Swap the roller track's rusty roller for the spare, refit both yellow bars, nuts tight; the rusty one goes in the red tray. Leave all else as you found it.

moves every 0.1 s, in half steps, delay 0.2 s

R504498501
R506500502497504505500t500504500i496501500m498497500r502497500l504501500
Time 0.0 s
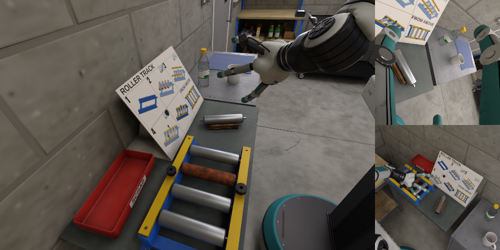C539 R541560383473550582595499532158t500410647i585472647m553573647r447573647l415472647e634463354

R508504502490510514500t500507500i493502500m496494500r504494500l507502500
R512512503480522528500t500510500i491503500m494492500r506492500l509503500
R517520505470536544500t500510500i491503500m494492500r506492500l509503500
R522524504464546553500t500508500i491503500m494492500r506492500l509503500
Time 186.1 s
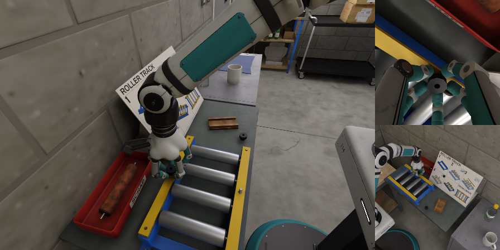C539 R482613336500600500550500586032t500476646i523492647m514519647r486520647l477492647e567494325

R503498503500394500500
R504496501500394500500
R502496501500394500500
R502498501500394500500
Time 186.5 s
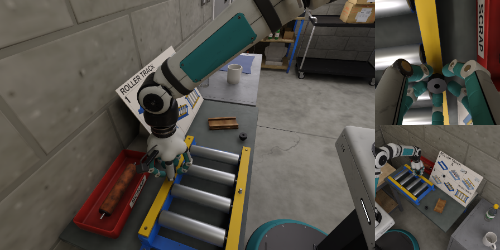C539 R482613336500600500464500593034t500475646i524492647m514520647r485521647l476492647e567494325

R502498501500396500500
R504498501500396500500
R504498501500394500500
R503498503500394500500
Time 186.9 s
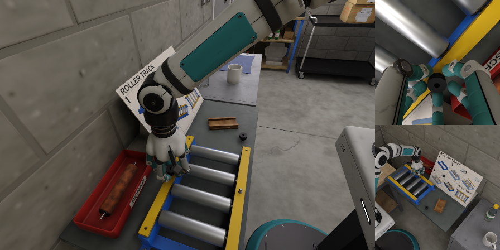C539 R482612336500600500409500541034t500475646i524492647m514520647r485521647l476492647e567494325

R501498502500394500500
R502498501500394500500
R502498501500394500500
R504496501500394500500
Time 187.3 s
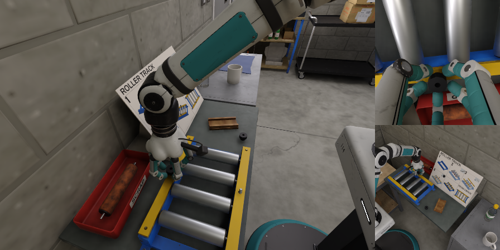C539 R482612336500600500407500464034t500475646i524492647m514520647r485521647l476492647e567494325

R504498501500394500500
R502498501500396500500
R502498501500396500500
R502498501500394500500
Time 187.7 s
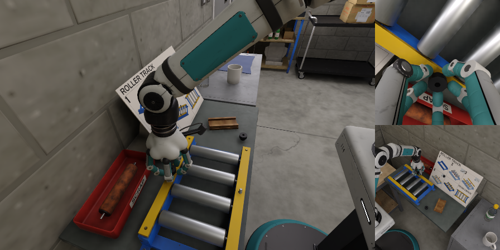C539 R482612336500600500460500408034t500475646i524492647m514520647r485521647l476492647e567494325

R504498501500394500500
R503498503500394500500
R503498503499394502500
R502498501499394502500
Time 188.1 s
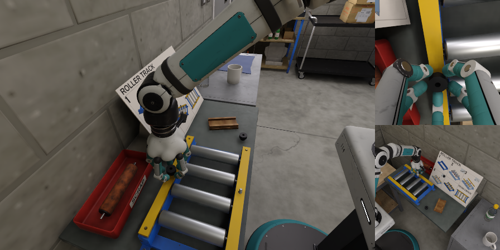C539 R482612336500600500537500407034t500475646i524492647m514520647r485521647l476492647e567494325

R502496501500396500500
R502498501500426500500
R504498501500468500500
R504498501
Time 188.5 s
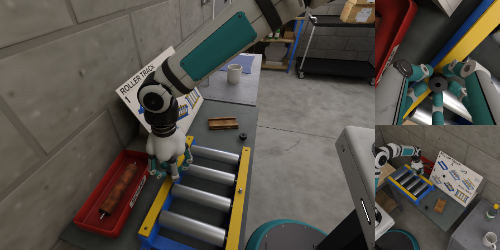C539 R482612336500600500591500458034t500475646i524492647m514520647r485521647l476492647e567494325

hold
Ri499500500m499499500r500499500l501500500
Rt500503501i496501500m497496500r502496500l504501500
R501498502499504502500t500504501i495501500m497495500r503495500l505501500
R501498502499506502500t500505500i495502500m497495500l505502500
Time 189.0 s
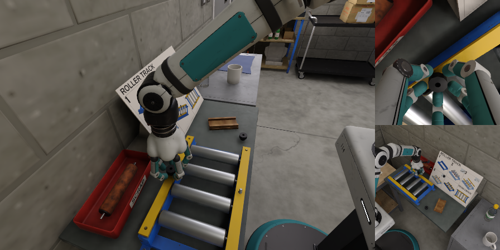C539 R482612336500600500594500465033t500475646i524493647m514520647r485520647l477492647e567494325

R502498501500510500500t500506500i499500500m499499500l505502500
R502498501500534500500t500504498i494502497m496494496r504495497l505502497
R502500501500570500500t500508495i487504493m491488492r508489493l511503493
R504500501500594500500t500510494i484506491m488485490r509486491l514504492
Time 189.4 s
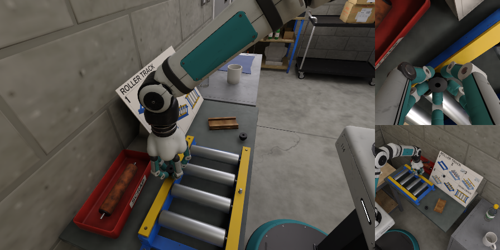C539 R482612336500600500591500458027t500480648i521493647m513518648r487518647l481494647e567494325

R504498501500602500500i486505492m489487491r508487492l513503493
R502496501500606500500t500511494i484506491m488486490r509486491l514504492
R502496501500606500500t500512493i483506490m487485489r511485490l516505491
R502496501500606500500
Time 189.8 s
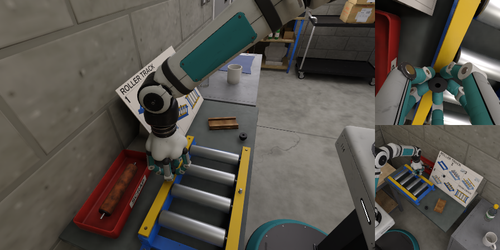C539 R482612336500600500552500414024t500480646i520493646m512516647r488516646l482494646e567494325

R502496501500606500500r511486491
R502496501500606500500
R502496501499606502500
R502496501499606502500
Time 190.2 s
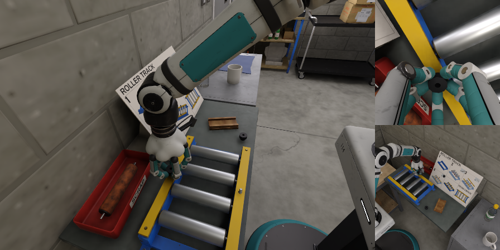C539 R482613336500600500466500406024t500480646i519493646m512516647r488516646l482494646e567494325

R502496501500606500500
R502496501500606500500
R502496501500606500500
R502496501500606500500
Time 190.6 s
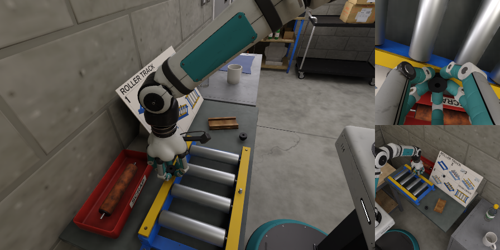C539 R482613336500600500414500449024t500480646i519493646m512516647r488516646l482493646e567494325

R502496501500606500500
R502496501499606502500
R502496501499606502500
R502496501500606500500
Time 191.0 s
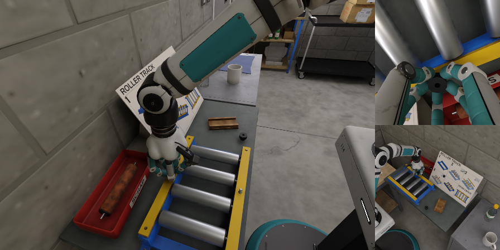C539 R482613336501600501403500526024t500480646i519493646m512516647r488516646l482493646e566494325

R502496501500606500500
R502496501499606502500
R502496501499606502500
R502496501500606500500
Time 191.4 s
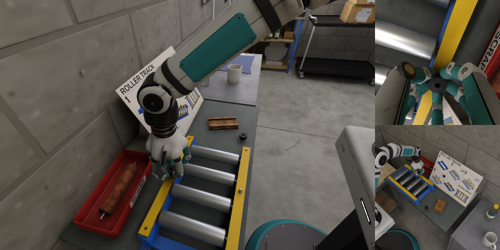C539 R482613336500600501459500591024t500480646i519494646m512516647r488516646l481494646e567494325

R502496501500604500500
R502496501499604502500
R502496501499606502500
R501496502499606502500
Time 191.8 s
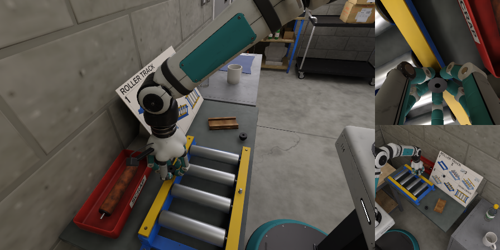C539 R482613336501600500535499594024t500480646i519494646m512516647r488516646l482494646e567494325

R501498502500606500500
R502496501500606500500
R502496501500586500500
R502496501499546502500
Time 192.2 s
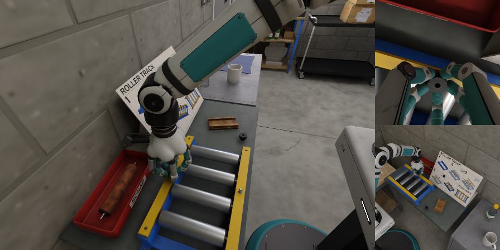C539 R482613336501600500591499541024t500480646i519494646m512516647r488516646l482494646e566494325

hold
hold
R501496502500496500500t500510495i486505492m490488492r509488492l513504492
R501496502500494500500t500504498i495502497m496495497r504495497l505502497
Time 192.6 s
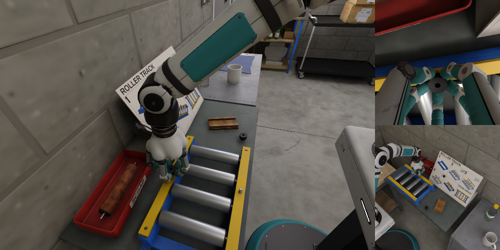C539 R482613336500600500599500512024t500480646i519494646m512516647r488516646l482494646e567494325

R502496501500494500500t500499500i500499500m501500500r500501500l499500500
R502498501500486500500i500499500
R502498501500454500500t500499500i500499500m501500500r500500499
R502498501500422500500t500499500i501500500r500500499l499500500
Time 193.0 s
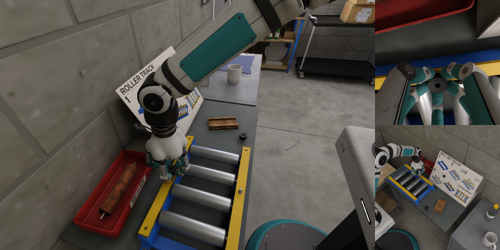C539 R482613336500600500599500515026t500479646i520494646m512517647r487517647l481493646e567494325

R504498501499402502500t500497500i502499500m501501500r499502500l498499500
R503498503499396502500t500498500m501501499l497499500
R503498503500396500500m501501499r499502500l498500500
R502498501500394500500t500499500m502502500
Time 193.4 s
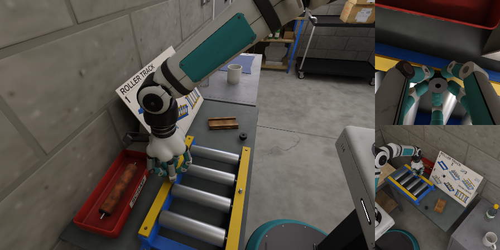C539 R482613336500600500573500569031t500477646i522493646m514519647r486519647l479492646e567494325

R502498501500394500500i501500500m501501500l499500500
R504498501500394500500t500499500
R504498501500394500500l499500500
R504498501500394500500t500499500
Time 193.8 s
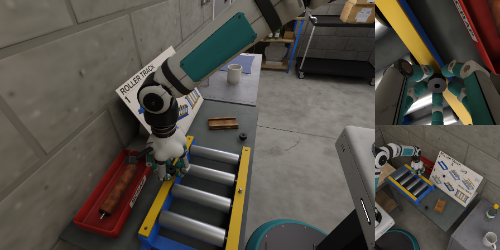C539 R482613336500600500513500599033t500476646i523492647m515520647r485520647l477492646e567494325

R501498502500394500500
R501498502500396500500
R502498501500396500500
R504498501500394500500
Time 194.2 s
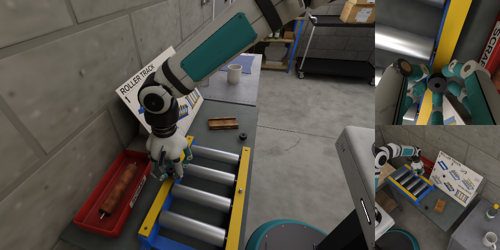C539 R482613336500600500431500572034t500475646i524493647m515520647r485520647l476492646e567494325

R504498501500394500500
R502498501500394500500
R502498501500394500500
R502498501500394500500
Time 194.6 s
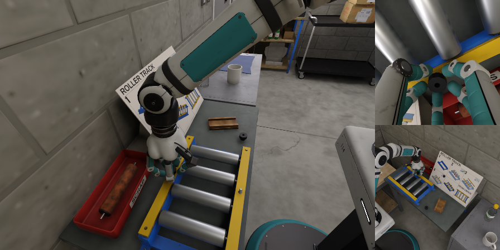C539 R482613336500600500401500512034t500475646i524493647m515520647r485520647l476492646e567494325

R503498503500394500500
R503498503500394500500
R504498501500396500500
R502498501500396500500
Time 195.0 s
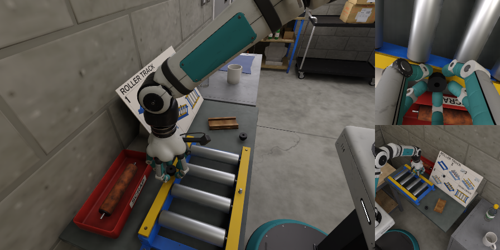C539 R482613336500600500428500430034t500475646i524493647m515520647r485520647l476492646e567494325

R502498501500394500500
R502498501500394500500
R502498501499394502500
R504498501499394502500
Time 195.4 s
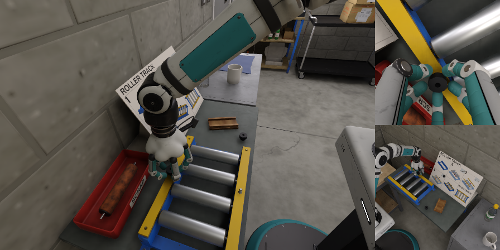C539 R482613336500600500489500401034t500475646i524493647m515520647r485520647l476492646e566494325

R503496503500394500500
R503496503500394500500
R502498501500396500500
R502498501500426500500
